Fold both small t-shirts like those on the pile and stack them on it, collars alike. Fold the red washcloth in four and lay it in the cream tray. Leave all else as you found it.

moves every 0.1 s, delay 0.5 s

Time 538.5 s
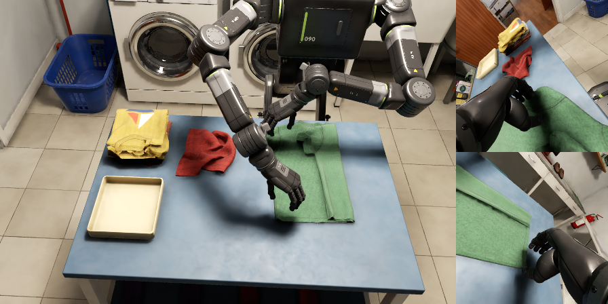C547 R547745431500599489595497470043t515518624i521576626m504576625r488577622l472578609e495670506 L549743505506600501600494505043t515483624i521424625m504424625r487423622l472422609e646706498

R501499501501500500500
hold
hold
R501499501
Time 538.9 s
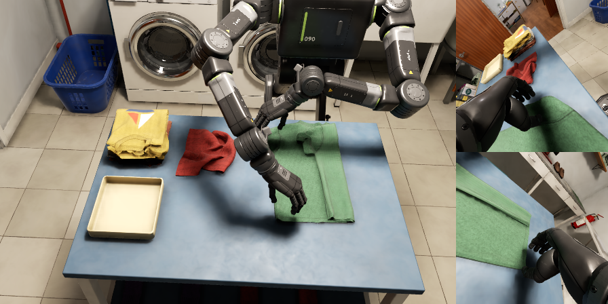C547 R548746429500599489595497470043t515518624i521576626m504576625r488577622l472578609e496671506 L543744505500600500600500506043t515483624i521424625m504424625r487423622l472422609e644708499

hold
hold
R502498501
hold
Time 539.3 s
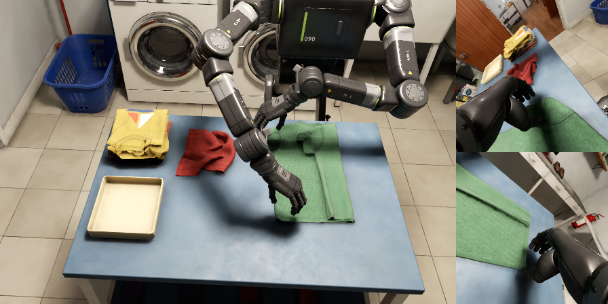C547 R548746429500599490595497470043t515518624i521576626m504576625r488577622l472578609e496671505 L543744505500600500600500506043t515483624i521424625m504424625r487423622l472422609e644708499

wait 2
R500499501 L500499501500500498500
L499499501500500495500
R500501501 L497500501500500492500
R500502501 L495501501501500490500
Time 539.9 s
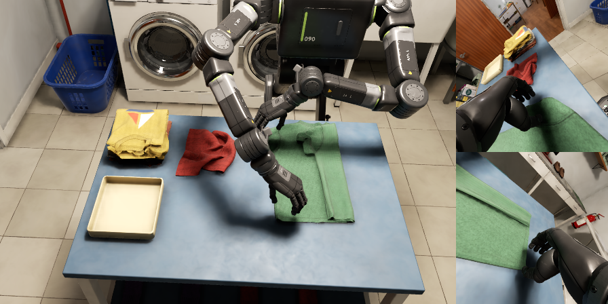C547 R548746429500599490595497470043t515518624i521576626m504576625r488577622l472578609e496671505 L543744505500600500600500506043t515483624i521424625m504424625r487423622l472422609e644708499

R499504501 L493502500501501487500
R499506500 L493503500501501485500e469478495
R499509500 L493505500500501484500e467472496
R499511500 L494508499500501483500e466476499
R499513501 L494511499501501484500e465485504
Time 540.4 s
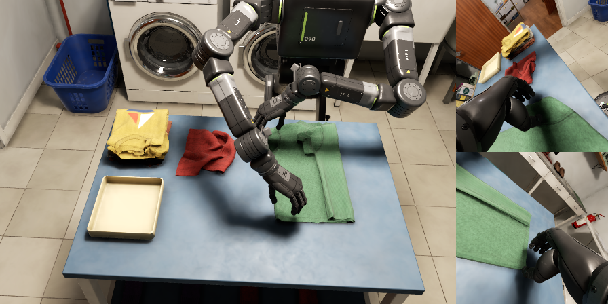C547 R548746429500600490595497470043t515518624i521576626m504576625r488577622l472578609e496672505 L542744505507600500600493506043t515483624i521424625m504424625r487423622l472422609e638705498

R499516501 L496515499501501484500e467495508
R500515500 L497516500500501488500e473504510
R501513500 L499516501500501491500e480508509
R501510501 L500514501500501494500
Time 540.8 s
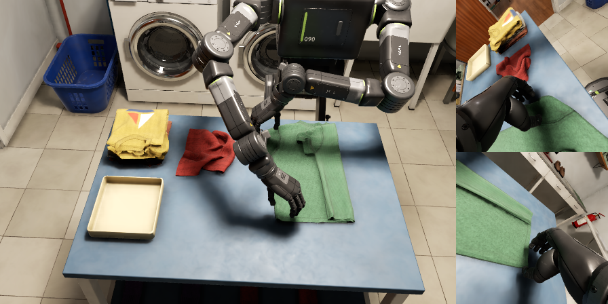C547 R547750429500600490595497470043t515518624i521576626m504576625r488577622l472578609e497674505 L540746504527596501596473505043t515483624i521424625m504424625r487423622l472422609e626696497

R501507501 L500510500500501496500
hold
hold
hold
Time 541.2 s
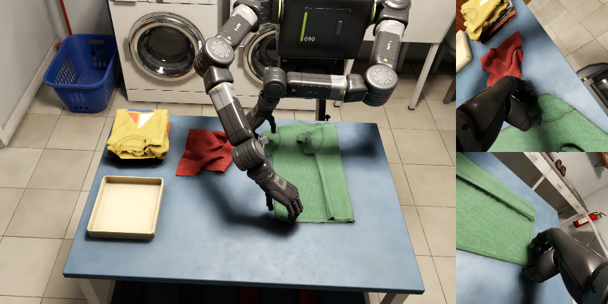C547 R546756429500600490595497470043t515518624i521576626m504576625r488577622l472578609e498679504 L538752504545589502589455503043t515483624i521424625m504424625r487423622l472422609e615697500

R501502501t500504500i500497500m500498500r500496500l500498500 L501500500t500497500i500502500m500503500r500503500l501504500
R502502500t500506500i500495500m500495500r500494500l500496500 L501501500t500494500i500504500m500505500r500505500l501506500
R504502500i500494500 Lm500505500r500505500l500506500
R504502500t500506500i500494500m500495500r500494499l500496500 L502501501t500496500i500504500m500505500r500505500l500505500
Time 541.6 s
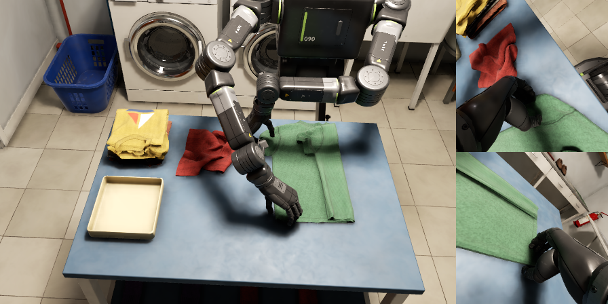C547 R546758429500599490595497470043t515517624i521576626m504576625r488577622l472578609e498680504 L538755504550587502587450502043t515483624i521424625m504424625r487423622l472422609e613698501

R504502501t500505500i500494500m500495500r500494500l500496500 Lt500497500i500504500m500505500r500505500l500505500
R504502501t500505500i500494500m500495500r500495500l500495500 L502501501t500497500i500504500m500505500r500506500l500505500
R504502501t500506500i500494500m500495500r500495500l500495500 Lt500497500i500504500m500505500r500506500l500505500
R504502500t500506500i500494500m500495500r500494500l500495500 L501501500t500496500i500504500m500505500r500506500l500505500
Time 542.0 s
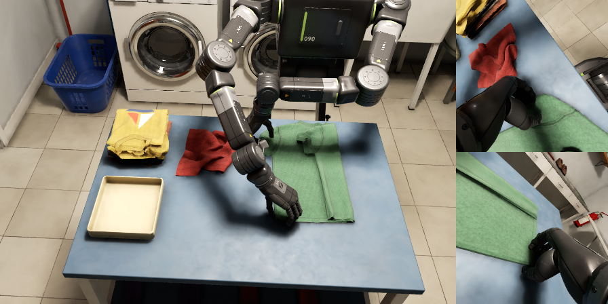C547 R547758428500599490595497470037t515520625i521572626m504572625r488571622l472575609e499680504 L538756504550587502587450502035t515478624i521428625m504428625r487427622l473427609e613698501

R504502501t500506499i500493499m500495500r500495500l500494500 Lt500496500i500503500m500505500r500506500l500505500
R504502501t500506499i500493499m500495500r500495500l500494500 L501501501t500496500i500504500m500505500r500506500l500505500
R503502501t501506500i500494500m500495500r500494500l500494500 L501501501t500496500m500505500r500506500l500505500
R503502500i500495500m500495500r500495500l501494500 Lt500496500i500503501m500505500r500506500l500505500
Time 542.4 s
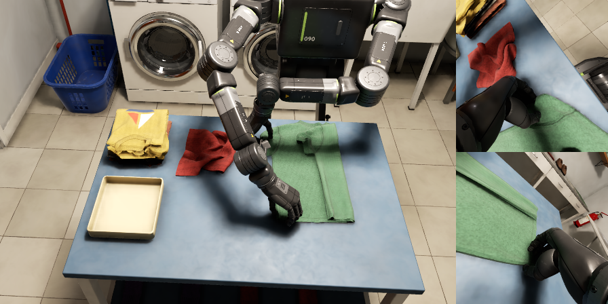C547 R548758428500599490595497470027t515524625i521565626m504566625r488565622l472569609e500680504 L539756504550587502587450502026t515474624i521433625m504434625r487434622l472433609e613698501

R503502501t500504500i500495500m500495500r500494500l501494500 L502501501t500496500i500503501m500506500r500506500l500505500
R503502501t500505500i500494500m500495500r500494500l500494500 Lt500496500i500504500m500506500r500506500l500505500
R503502501t500506500i500494500m500495500r500494500l500494500 L502501500t500495500i500505500m500506500r501506500l500505500
R502502501t500506500i501494499m500495500r500495499l500494500 L501501500t500495500i500505500m500506500r501506499l501505500
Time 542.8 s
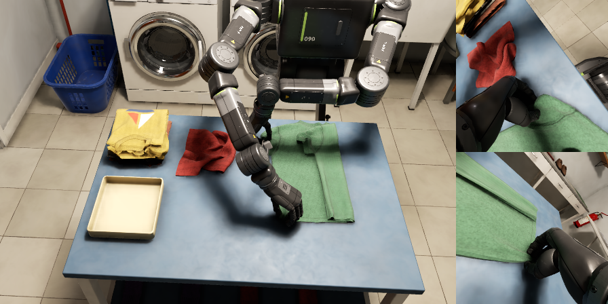C547 R550758428500599490595497470013t515531624i521558625m504559625r488558622l472562610e501680503 L539757504550587502587450502015t515470624i521438625m504441626r487442622l472440609e613699501

Rt500507499i501495498m500495500l500494500 Lt500495500i500505500m500506499l501505500
Rm500494500 Lt500494500i500505500
Rt501515496i499493497m500496498 Lt500492499i500505499m500503499
Rt503533487i497484493m501492495 Lt500497499i500506499
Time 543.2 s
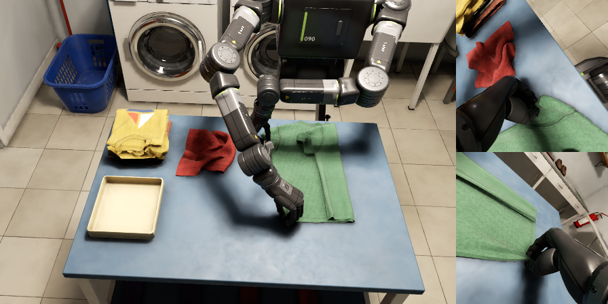C547 R551758427500599490595497470003t515534625i521552626m504553625r488550622l472554610e502681503 L539758504550587502587450502004t515465624i521443625m504448626r487449622l472446609e614699501

Rt506548474i496476487m501488492 Lt501485496i500507498m501505498
Rt507551469i495474485m501486491 Lt503468486i498516493m501510495
Lt506453474i497524488m502514492
R501502501i495473485 Lt507451469i499527485m502515490
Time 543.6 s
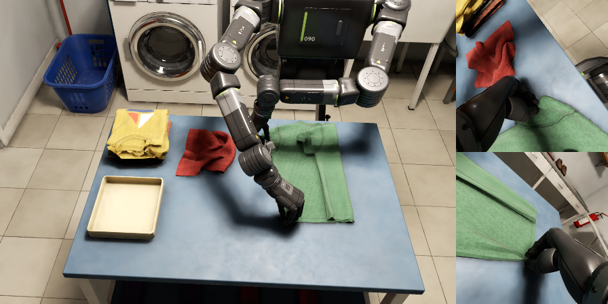C547 R551758427500599490595497470001t515534626i522549625m504550627r488548621l472549610e502680503 L539758504550587502587450502000t515464626i521447626m504451626r488453621l473451609e613699502

Rm500485492 Lt508452470m503514491
hold
hold
R501501501t508550470m502484492 L502499502500500501500i497529485
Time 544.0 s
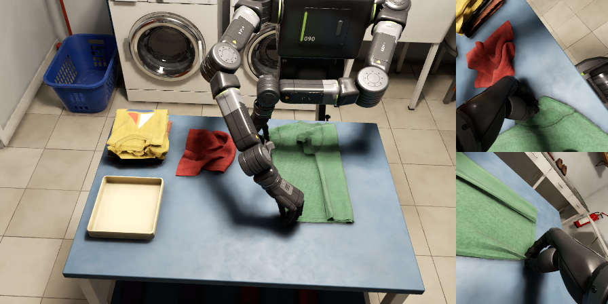C547 R551758427500599490595497470000t514536625i522550625m505551626r488548621l472548610e502680503 L539758504550587502587450502000t514462625i517447626m502452626r488453621l473451609e613699502

R501500501499500501500 L503497502500500502500
R502499501499500502500 L505494501499500505500
R503497501500500503500 L506491500499500508500
R504495501500500503500 L507487501499500511500
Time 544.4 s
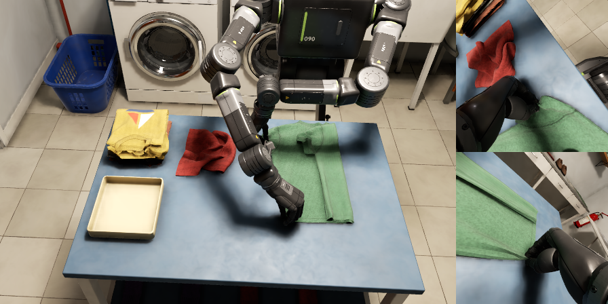C547 R551758427500599490595497470000t514536625i522549625m503551626r488548621l472548610e502681503 L539758503550587501587450502000t517461625i521447626m504452626r488453621l473451609e614699502

R504492502499500504500 L509485501500500512500
R504491502499500504500 L509484502500500513500
R504490501499500504500 L509484502499500514500
R504492501500500503500 L509486502499500513500
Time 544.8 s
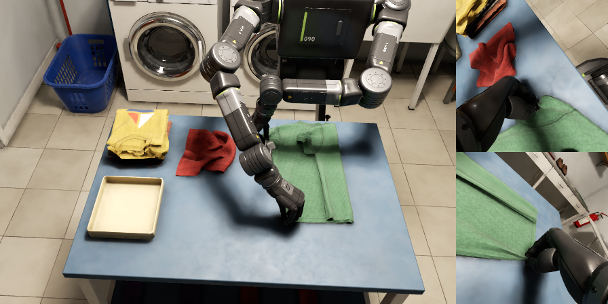C547 R551758427498599489595499470000t513537625i522549625m504551627r488548621l472548610e502679503 L540756504544590501590456502000t517460625i521446627m504452626r488453621l473451609e618699500

R503493501500500503500 L508488502499500512500
R503494501500500503500 L506491501500500509500
R503495501 L505492501500500507500
hold
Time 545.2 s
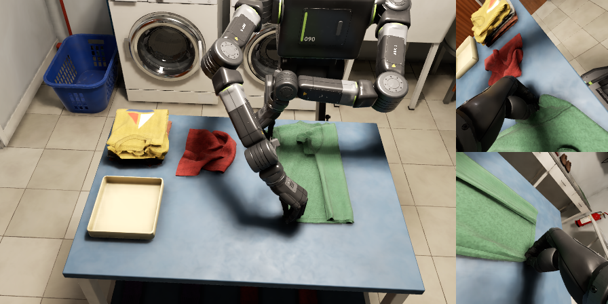C547 R553755427493599489595503470000t513540625i522549625m504552627r488548621l472548610e503675502 L542751504528596500596472503000t517459625i522446627m504452626r488453621l473451609e629701497

L502497501
hold
hold
hold
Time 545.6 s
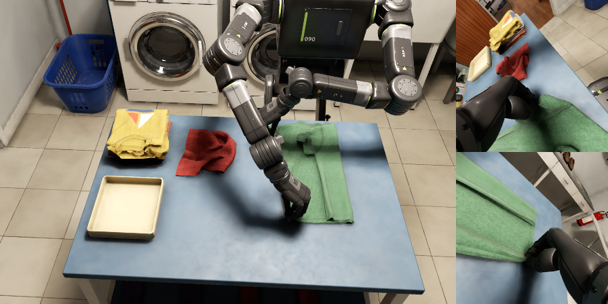C547 R553753427490599489595507470000t513540625i522549625m504552627r488548621l472548610e505673502 L544747504515599499599486503000t517459625i522446627m504452626r488453621l473451609e638703497

R501498501500500501500 L503497501500500502500
R502497501499500502500 L506495501500500504500
R503495501499500503500 L509492501500500507500
R504495502500500503500 L511490501500500509500
R504494502500500504500 L514489501500500511500
R504494501500500505500 L517488501500499513500e536507506
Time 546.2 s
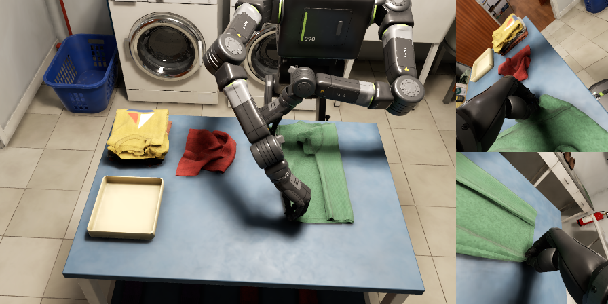C547 R553753427490599489595507470000t513540625i522549625m504552627r488548621l472548610e505672502 L544747504514599500599486503000t517459625i522446627m504452626r488453621l473451609e639703497

R505494501499500506500 L519489501501499514500
R506496501500500506500e509497498 L520491501501499515500
R507496501500500506500e509498498 L519493501501500515500
R506497501500500507500e510500497 L519494501501500514500
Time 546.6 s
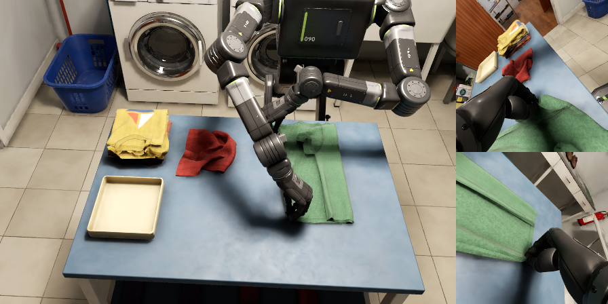C547 R554752428485598488595511470000t513540625i522549625m504552627r488548621l472548610e507670501 L547743504503600499600497503000t517459625i522445627m504452626r488453621l473451609e648705498

R507497501499500508500 L519496501501500514500
R507498501499500508500 L520498501501499514500
R507499501500499508500e515498498 L520500501501499515500
R507499501500500508500e516501496 L520501500501499514500
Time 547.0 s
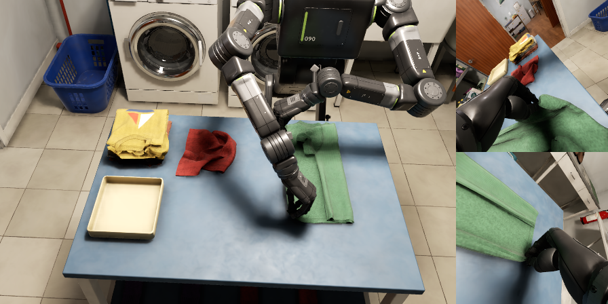C547 R556750428478597488594518470000t513540625i522549625m504552627r488548621l472548610e510667500 L554740504483599500598517504000t517459625i522445627m504452626r488453621l473451609e663710502

R508501501500500508500e516501498 L520504501501500514500
R508501500499500509500e518502497 L520506501501500514500
R508502500499500510500e519504497 L521508502501500515500
R509502501499499511500e520506497 L521509501501499514500
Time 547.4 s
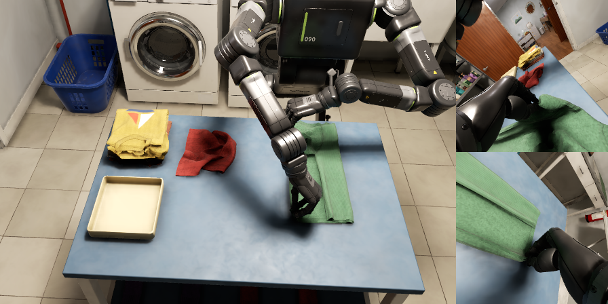C547 R558750428469594487592526470000t513540625i522549625m504552627r488548621l472548610e515666499 L560739504467594501594533505000t517458624i522445627m504452626r488453621l473451609e677714510

R510503501500499511500e522508498 L521512500501499514500
R510504501500499512500e524513497 L521513500501499513500
R510507501499500512500e525515497 L519516501500500512500
R509508500499500512500m502483490e524517500 L517516501500500510500
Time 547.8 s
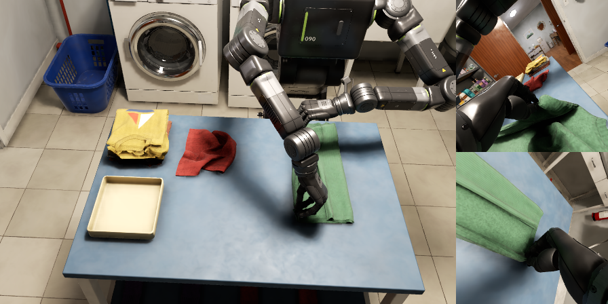C547 R561750427457589487588538470000t513540625i522549625m504552627r488548621l472548610e521666498 L568741504447585503585552506000t518458624i522445627m504452626r488453621l473451609e689717520

R507508500499499510500e522515500 L514515501500501508500
R505507501500499508500m502483490e519514500 L511513501500500506500
R503505501500499506500e514511501 L507510501500500504500
R503503501500500504500e511509501 L504507502500500503500
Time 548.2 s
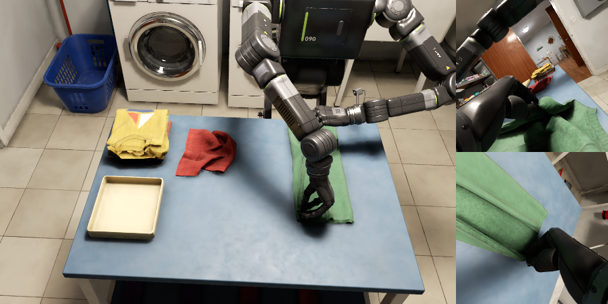C547 R564751427446583487582549471000t513540625i522549625m504552627r488548621l472548610e530670497 L575745504435576503576565508000t518458624i522444627m504452626r488453621l473451609e696724534

R501501500499500502500t509546471e505505501 L502504502
hold
hold
L499499501
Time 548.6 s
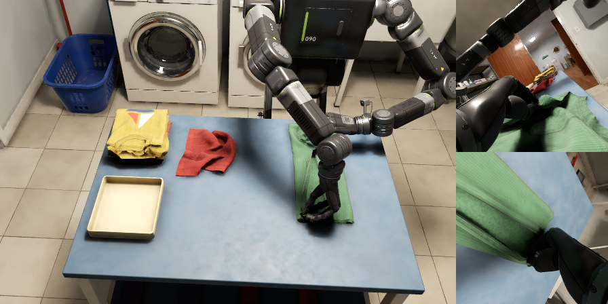C547 R566755427436575486575559471000t512540624i522549625m503552627r488548621l472548610e537676497 L580750504427568503568573508000t518458624i522444627m504452626r488453621l473451609e695732544

R499499501
hold
L499499501
R498499501 L498499501
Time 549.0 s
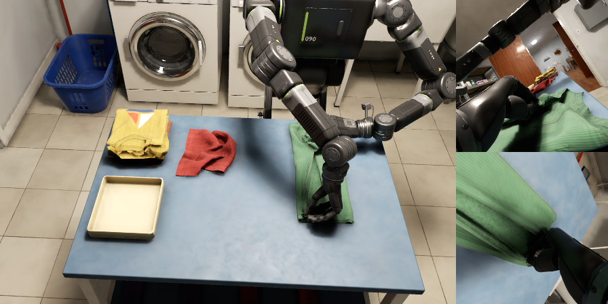C547 R567755427434573486574561471000t513541624i522549625m504552627r488548621l472548610e539677497 L581752504426567503567574508000t518458624i522444627m504452626r488453621l473451609e695733546

R497499501
L498500501
hold
hold
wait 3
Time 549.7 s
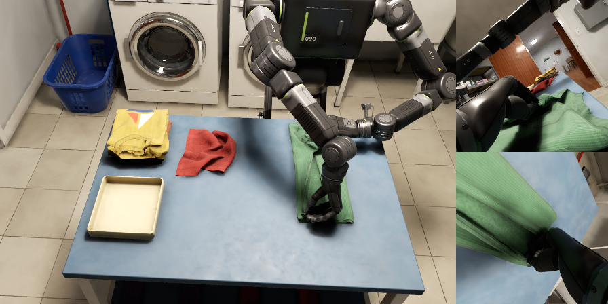C547 R566755427434573486574561471000t513541624i522549625m504552627r488548621l472548610e538677497 L581752504426567503567574508000t518458624i522444627m504452626r488453621l473451609e695733546

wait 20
R500497501500500497500 L499496501499500498500
R502495501500500493500t507537479i497480490m501488493r499503501l500504500 L500493501499500495500t503465479i497525488m501509493r499496501l499496501
R502494500500500491500t504513493i499500498m500502497r499509501l499511500e482500499 L500492501500500494500t500489494i499506497m500495498r499488501l498488501e510483485
R503495500499500490500t503491500i499514500m501512498r500513500l500517500e482503499 L501493501500500494500t497511500i499492498m499485499r500484501l499482500
R503496501499500490500t503485501i500517501m502513499r500517501 L503495501500500494500t496517501i499489498m498483500r500483501l501485499
R505496501500500490500t503482501i499515499m502513499r500512500 L504494501499500494500t497520501i499489498m499486500r500491499
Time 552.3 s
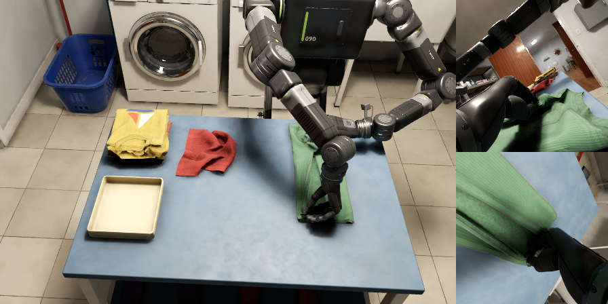C547 R566755427434573486574561471000t513541624i522549625m504552627r488548621l472548610e538676497 L581752504426567503567574508000t518458624i522444627m504452626r488453621l473451609e695732546

R505497502500500490500t501490500i500507499m500506500l501505499 L506496500500500494500t499510501i500494500m500494500r500496499l501496500
R506498501500500491500t500498500i500501499m500501500 L507496500500500494500t500502500i500499500m500499500l500498500
R506497501500500491500i500498500l500503500 L509497500500500493500m500501500
R507498501500500490500 L510497501499500494500i500501500
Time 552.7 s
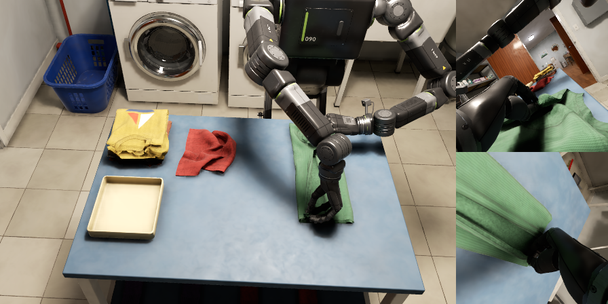C547 R568754427443581485580552471005t514539623i521558625m503559625r487558622l472562610e531676497 L581750504431572503572569507005t516461623i521441626m504441625r487440622l471437610e698726540

R506497501500500490500 L511497501499500494500m500501500
R506498502501501491500 L511498501500500494500
R505498502500500494500 L508498500
R501499501500500497500
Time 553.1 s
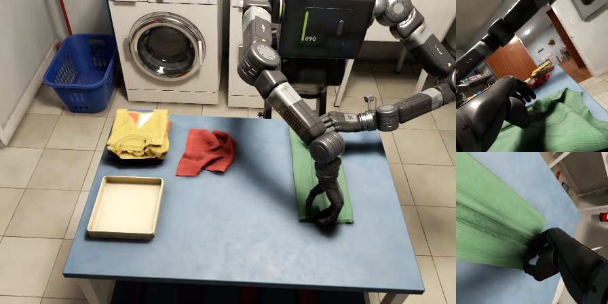C547 R571754427453587485586541471027t515526624i521568625m504567625r487568622l473568609e527677497 L584749503437578503578562507027t515474624i521432625m504432625r487433622l472431609e701720537

hold
R499499501 L499499501
hold
hold
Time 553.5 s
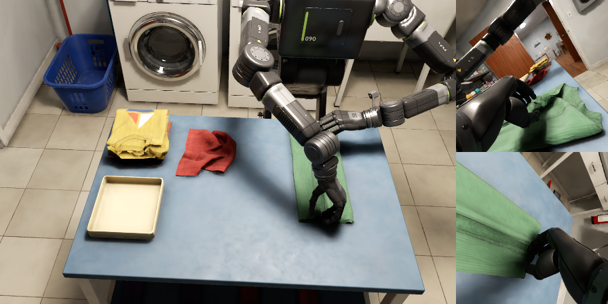C547 R574753427464592486591531471025t515527624i521567625m504567625r487568622l472570609e524678498 L589748503444583502583556507025t515473624i521433625m504433625r487433622l472431609e704715537

hold
R499495501500501498500t500494500i500506500m500506500r500506500l500506500 L503495501500499498500t500506500i500494500m500494500r500493500l500494500
R499490502500501496500t500490500i500510500m500510500r500510500l500510500 L506491500500499495500t500510500i500490500m500490500r500490500l500490500
R498485502500502493500 L511486498500498492500
R498482503500503491500 L514482497501498490500
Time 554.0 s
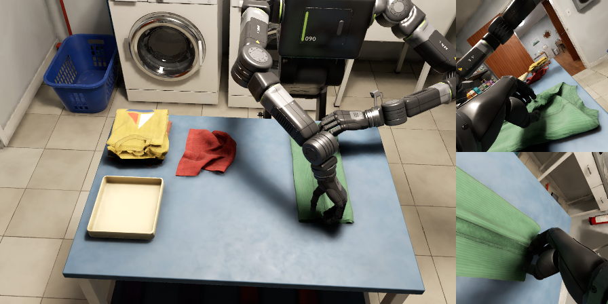C547 R574753427466593486591529471025t515527624i521567625m504567625r487568622l472570609e523679498 L590748503444583503583556507025t515473624i521433625m504433625r487433622l472431609e704715537

R497478503501504489500 L520478493502496487500
R497475504502505488500 L522476489502495485500
R494477505502506489500 L523477481502493486500
R491481505501507491500 L522480474502492487500e504476491
R487485506501507493500 L519484469502491490500
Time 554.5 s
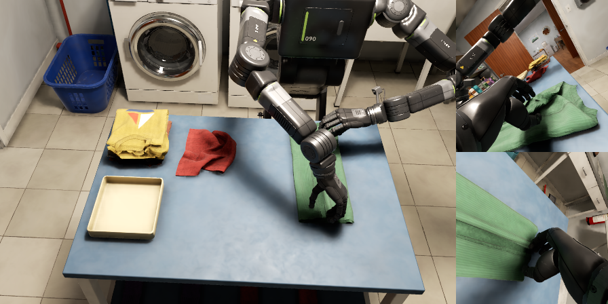C547 R574750428471595486592524469043t515518624i521576625m504576625r487577622l472579609e518677498 L593745503450587502586550509043t515482624i521424625m504424625r487424622l472421609e707709535

R486488505501507495500 L515486467502491491500
R490492503501505497500 L509491478
R495496502
L500499500
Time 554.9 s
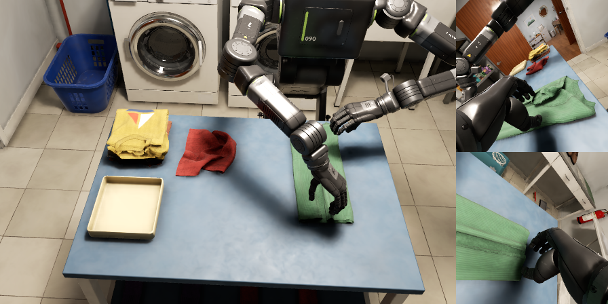C547 R573741429486598490592509462045t515517624i521576625m504577625r487578622l472579609e510674500 L604736495468595501593531518045t515483624i521423625m504423625r487423622l472421609e710698533

hold
hold
hold
R502498502499499498500
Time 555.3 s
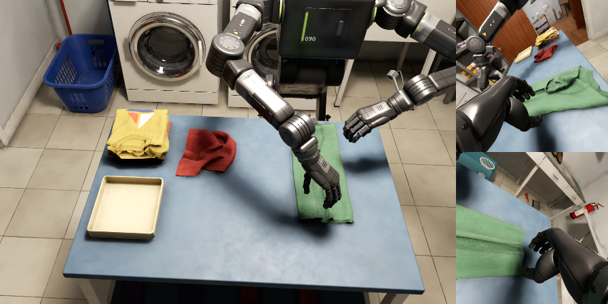C547 R570738430490599492589505456045t515517624i521576625m504577625r487578622l472579609e504672502 L608733486476597501594523526045t515483624i521423625m504423625r487423622l472421609e709695530

R507497503499497496500
R512495503498496493500e499503500
R518492503497495491500e500503500
R522489504496494488500e499503500
R526485504495493485500e499505500
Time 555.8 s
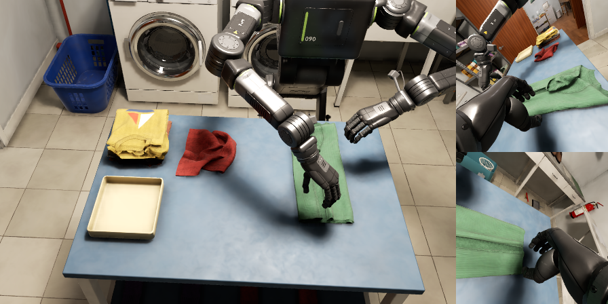C547 R570738431490599492589506456045t515517624i521576625m504577625r487578622l472579609e504673502 L608733486476597501594523526045t515483624i521423625m504423625r487423622l472421609e709695530

R529482503494494483500e499505501
R530477501492495481500e498506501
R530473500490497480500e497507501
R527471497489499479500e497508501
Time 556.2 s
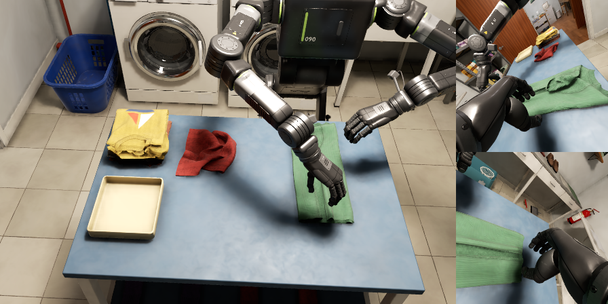C547 R576736431500599488592495461045t515517624i521576625m504577625r487578622l472579609e503674502 L608733486476597501594523526045t515483624i521423625m504423625r487423622l472421609e709695530

R523467493488502479500e497508501
R517467490488505480500e496509502
R511469487489509481500e496511502
R505471484490513483500e496510502
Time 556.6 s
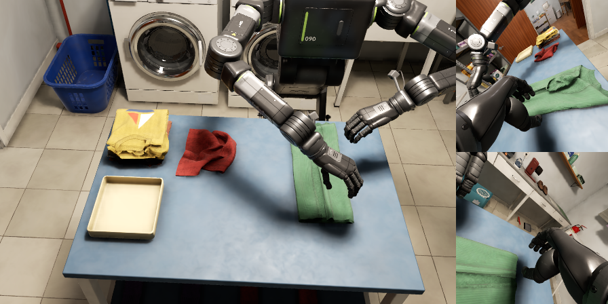C547 R588728431524595481591471470045t515517624i521576625m504577625r487578622l472579609e503676502 L608733486476597501594523526045t515483624i521423625m504423625r487423622l472421609e709695530

R498477482492516487500e496511502
R491484482495518491500
R486493483498519495500e496511503
R482501486502519499500e496510503
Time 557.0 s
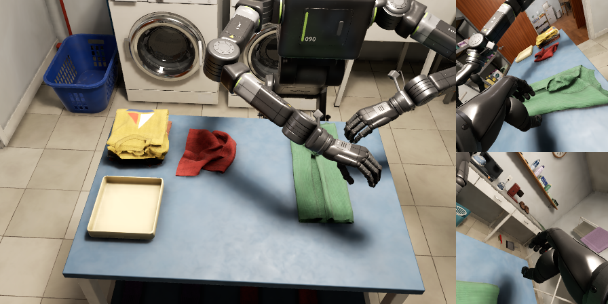C547 R598716427547581465578444473045t515517624i521576625m504577625r487578622l472579609e501678503 L608733486476597501594523526045t515483624i521423625m504423625r487423622l472421609e709695530

R478511489505518504500e496509503
R477519494508516509500e497510502
R476523498510513513500e498508502
R475526502512510516500e498506502
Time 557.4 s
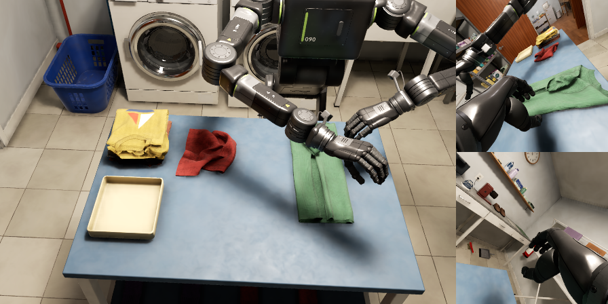C547 R597708419549569447561430464045t515517624i521576625m504577625r487578622l472579609e500682504 L608733486476597501594523526045t515483624i521423625m504423625r487423622l472421609e709695530

R464526503515509516500e494505504
R457528507518508513500e489505506
R455526511519506510500e485503508
R460524517519503509500e486504508
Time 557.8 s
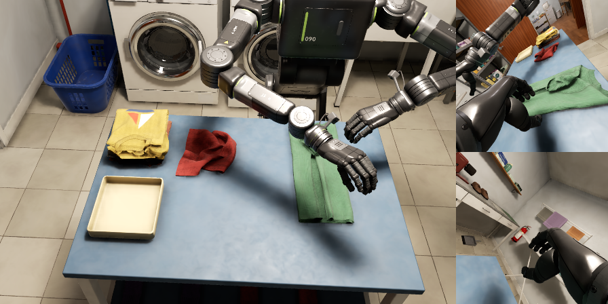C547 R588713415531576443555437445045t515517624i521576625m504577625r487578622l472579609e498686505 L608733486476597501594523526045t515483624i521423625m504423625r487423622l472421609e709695530

R467520521519499507500e488504507
R473516524518497506500e489504507
R478513524516495504500e491502505
R484509522514495503500e492502506
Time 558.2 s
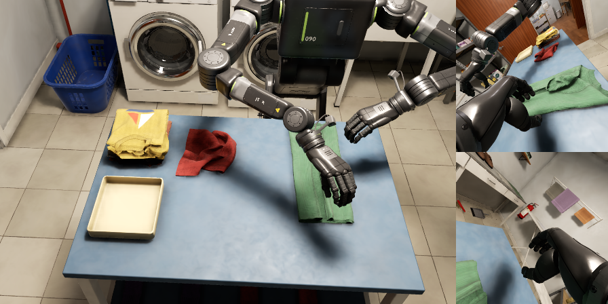C547 R573725417510591459557461428045t515517624i521576625m504577625r487578622l472579609e495687507 L608733486476597501594523526045t515483624i521423625m504423625r487423622l472421609e709695530

R487507520512495502500e494502504
R490504517509495501500
R493502513507496500500
R496500509504497500500
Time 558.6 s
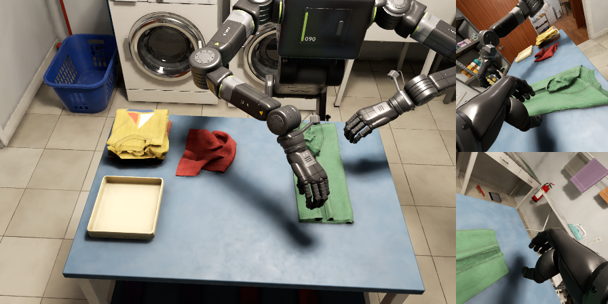C547 R560733427501599485562488422045t515517624i521576625m504577625r487578622l472579609e490689510 L608733486476597501594523526045t515483624i521423625m504423625r487423622l472421609e709695530

R498499505
R499499502
hold
hold
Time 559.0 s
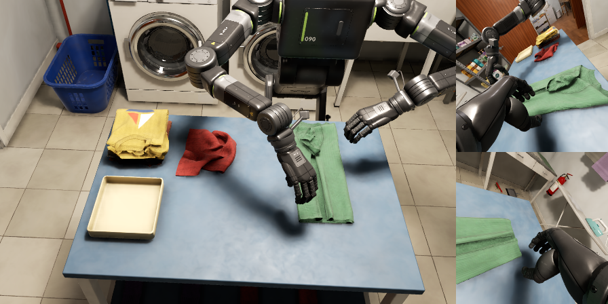C547 R556736434500600498567499425045t515517624i521576625m504577625r487578622l472579609e487690511 L608733486476597501594523526045t515483624i521423625m504423625r487423622l472421609e709695530

hold
hold
hold
hold
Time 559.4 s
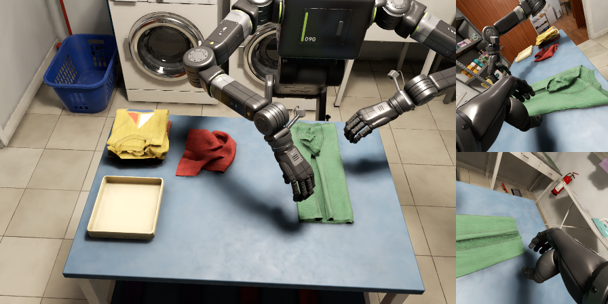C547 R555736435500600500568500426045t515517624i521576625m504577625r487578622l472579609e487690512 L608733486476597501594523526045t515483624i521423625m504423625r487423622l472421609e709695530

R501498501
hold
R500499501
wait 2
L500499497500498499500
L500499492500497498500
L501499484500495496500
L501499477501493495500
L500499469501490494500
